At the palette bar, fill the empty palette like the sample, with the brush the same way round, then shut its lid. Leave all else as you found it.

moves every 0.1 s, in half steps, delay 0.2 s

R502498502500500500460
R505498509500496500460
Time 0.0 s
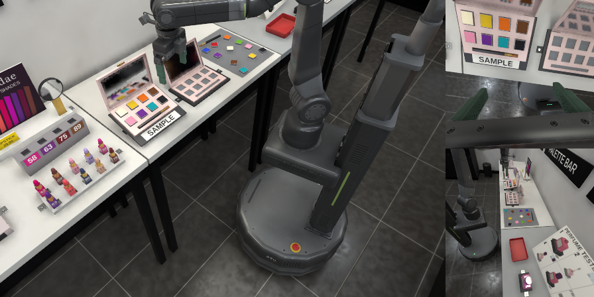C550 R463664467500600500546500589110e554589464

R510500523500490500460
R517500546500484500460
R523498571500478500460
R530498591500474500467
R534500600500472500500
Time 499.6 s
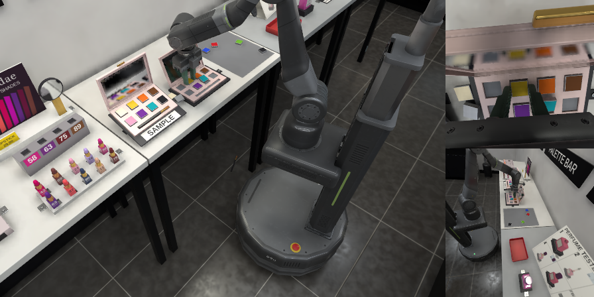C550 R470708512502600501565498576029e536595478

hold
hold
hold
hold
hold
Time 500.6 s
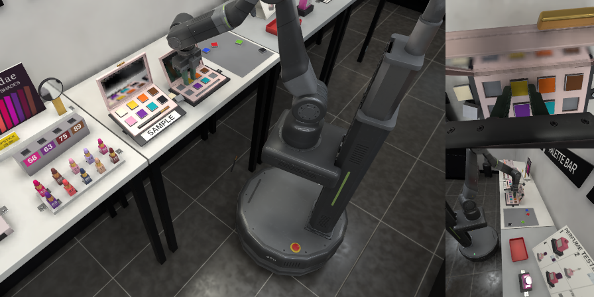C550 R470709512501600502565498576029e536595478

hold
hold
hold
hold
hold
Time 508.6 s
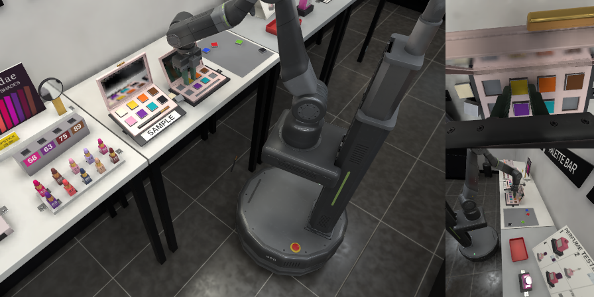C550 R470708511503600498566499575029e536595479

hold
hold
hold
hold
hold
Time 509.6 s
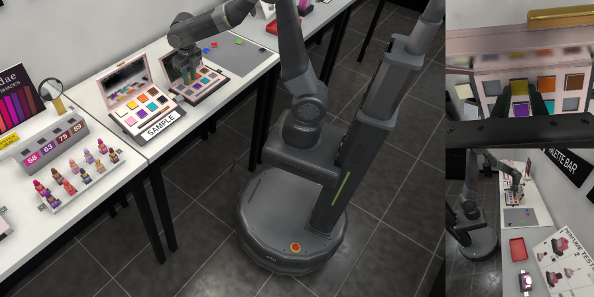C550 R471708511504600497565500576029e536595479

hold
hold
hold
hold
hold
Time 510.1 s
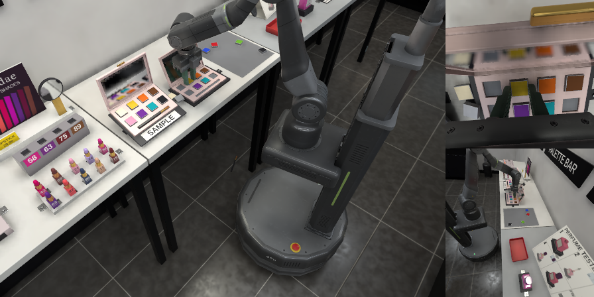C550 R470708511502600499565500576029e536595479

hold
hold
hold
hold
hold
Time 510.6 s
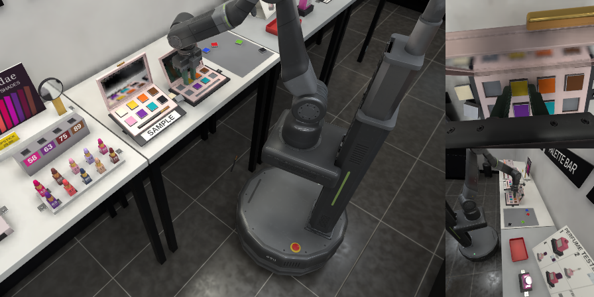C550 R471708512502600500566498575029e536595479

hold
hold
hold
hold
hold
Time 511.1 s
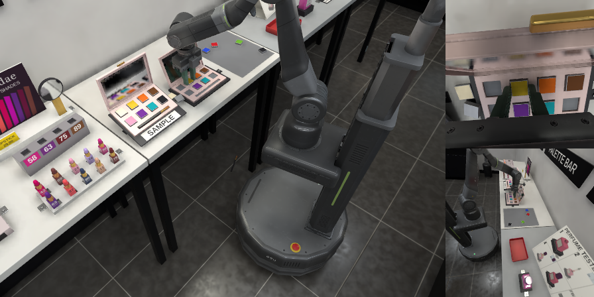C550 R470708512502600499566500575029e536595479

R500500498500500500500
hold
hold
hold
hold
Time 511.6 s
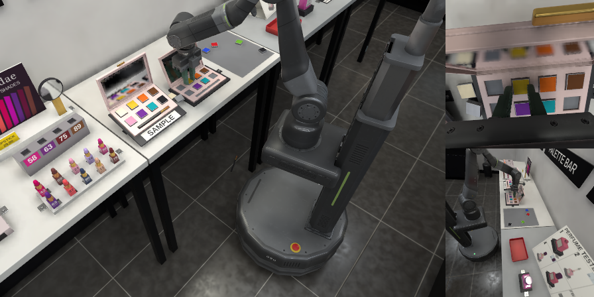C550 R470708511501600499566500575025e537595479

hold
R502490502504500499500
R502476502508500501500
R502474500
R502482500
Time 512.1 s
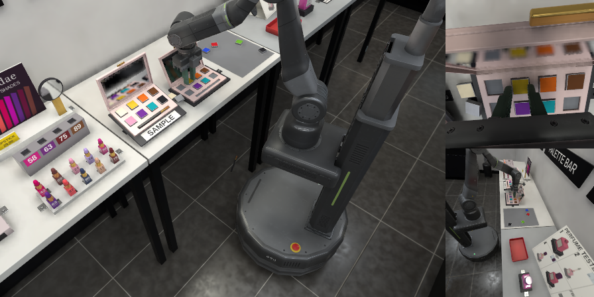C550 R470706511501600500566499575025e538594478

R502490500
hold
hold
hold
hold
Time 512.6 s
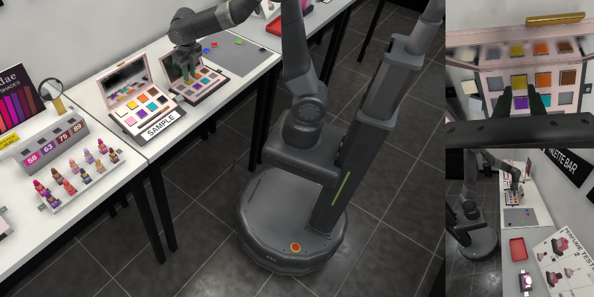C550 R470703511501600502566498576025e540594477

hold
hold
hold
hold
hold
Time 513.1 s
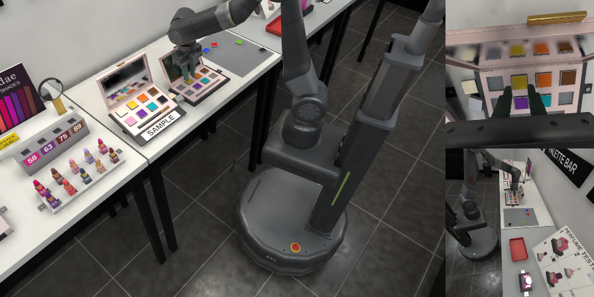C550 R470703511501600502566498576025e540594477

hold
hold
hold
hold
hold
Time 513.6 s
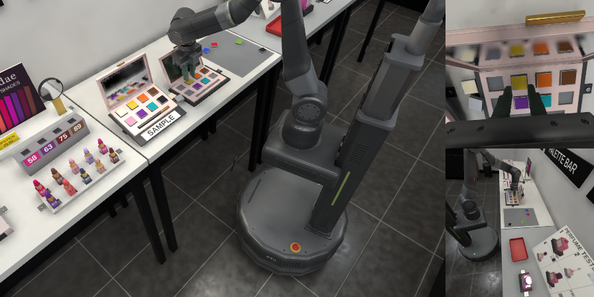C550 R470703511501600502566498576025e540594477

hold
hold
hold
hold
hold
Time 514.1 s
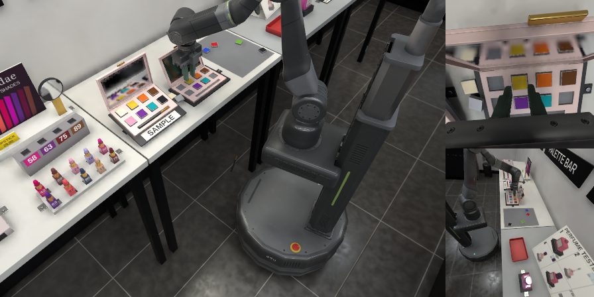C550 R470703511501600502566498576025e540594477

hold
hold
hold
hold
hold
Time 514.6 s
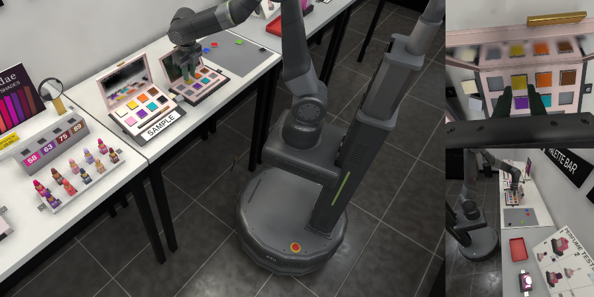C550 R470703511501600502566498576025e540594477

hold
hold
hold
hold
hold
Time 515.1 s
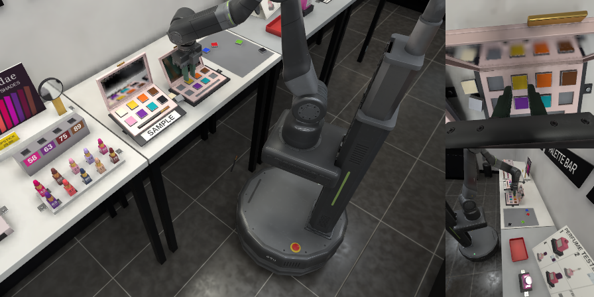C550 R470703511501600502566498576025e540594477

hold
hold
hold
hold
hold
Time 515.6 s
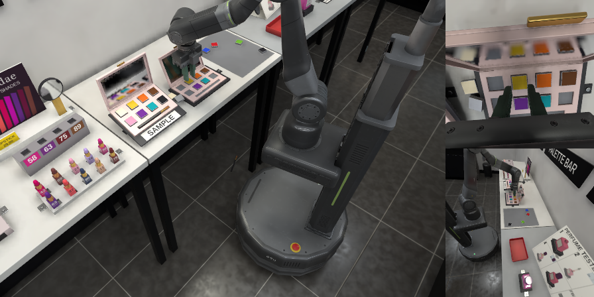C550 R470703511501600502566498576025e540594477

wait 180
R494498487500500500518
R485496470
R474494447
R468492434498500500500
R467492432
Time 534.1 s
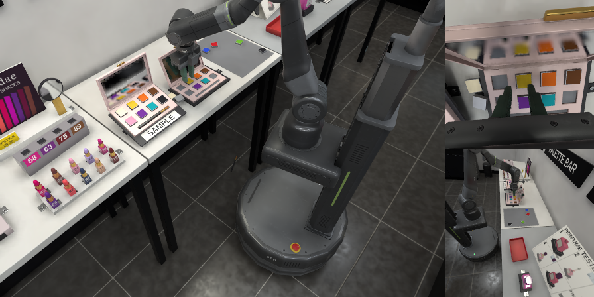C550 R469703508501600502565498576025e539594476

R471492442498500502500
R480494459498500502500
R488496474
R496498486498500500500
hold
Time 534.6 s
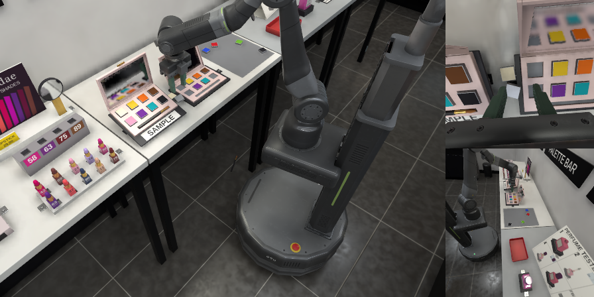C550 R460701492500600501566499576043e536595471

hold
hold
hold
hold
hold
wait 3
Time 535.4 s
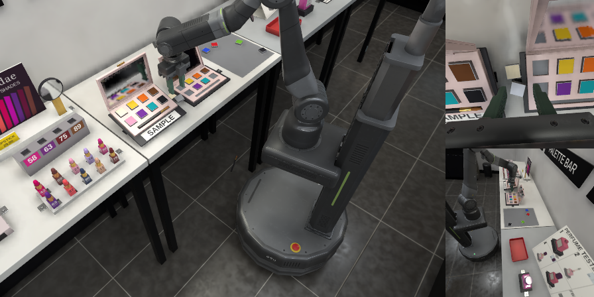C550 R460701491500600500565500576043e536595471

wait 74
R502500500502494502493
R502500500505486505500
R504500499507478509500
R506498501508472511500
R507498503508468513500
R507498503508468513500
R508500501508468513500
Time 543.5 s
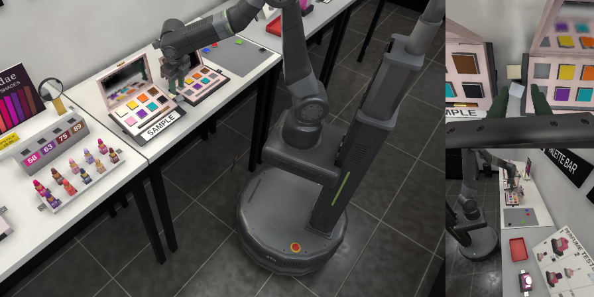C550 R460701491493600505551500586036e541593470

R510502498508468513500
R508504497506468513500
R503504493504468516500
R501504492504468516500
R501504492504468514500
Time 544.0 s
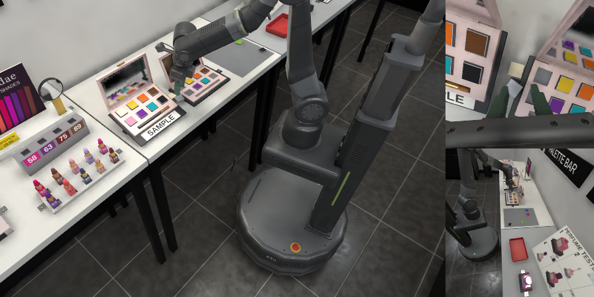C550 R462702491479598507523498597036e547591469

R501504492502470514500
R499502494500470516500
R499502494500468516500
R497502494500468516500
R499502494500468514500
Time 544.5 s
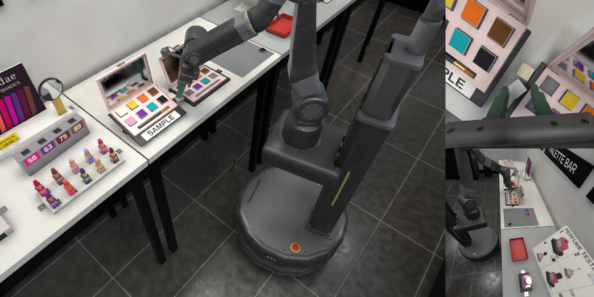C550 R462703489464593501495497600036e551589469

R499500496498468514500
R499500496496468515500
R500502498496468515500
R500502498496468513500
R500500498496468513500
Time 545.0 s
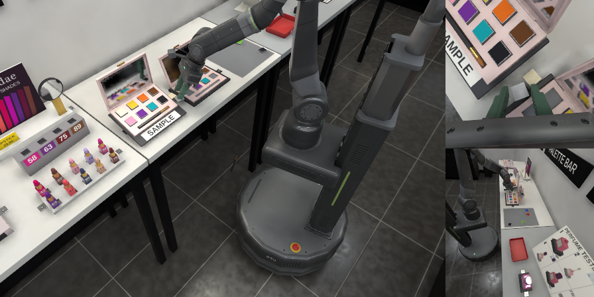C550 R461704488453588487466496594036e552589472

R502500498496474511500
R502498498495480509500
hold
hold
hold
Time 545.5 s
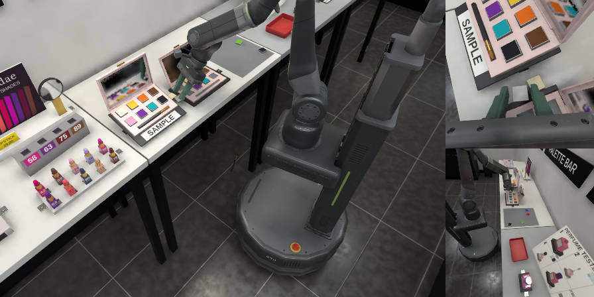C550 R461704487449582473446495584036e551590475

hold
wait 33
R500508500
R500516500
R502518500
R502512500
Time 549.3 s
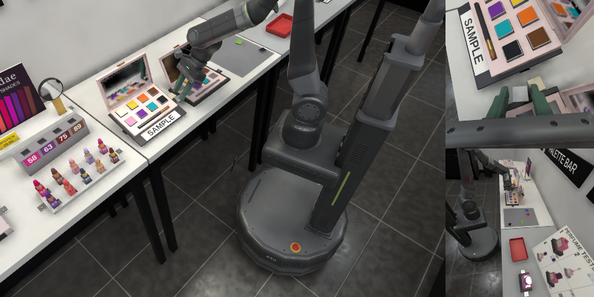C550 R461706487450582473446495584036e549590476

R502506500
R500504500
hold
hold
R502500500500500502489
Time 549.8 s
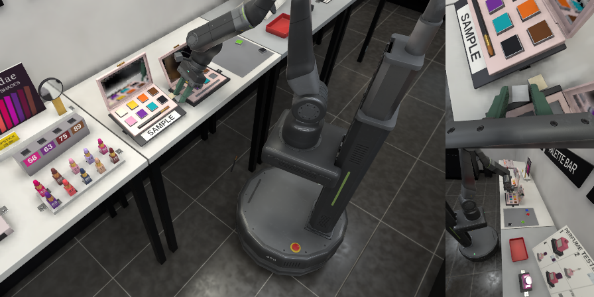C550 R461708487450582473446495584036e547591476

hold
R502498500500500500500
hold
hold
hold
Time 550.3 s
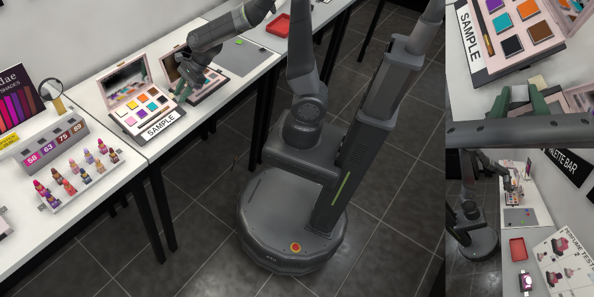C550 R461708487449582473446494584028e548591476

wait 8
R502488500
R502476500
R502464500
R502462500
R502474500
hold
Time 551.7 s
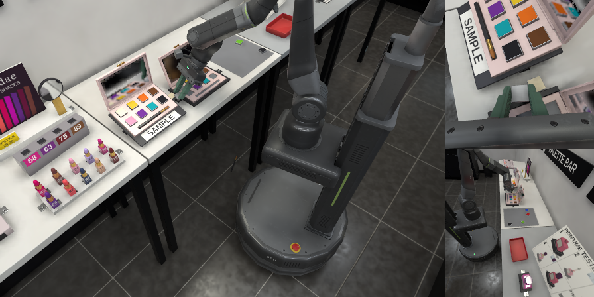C550 R461703487449582473446494584028e552589475

hold
hold
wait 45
R509496505503498493500
R518494511508496487500
R531490519513496480500
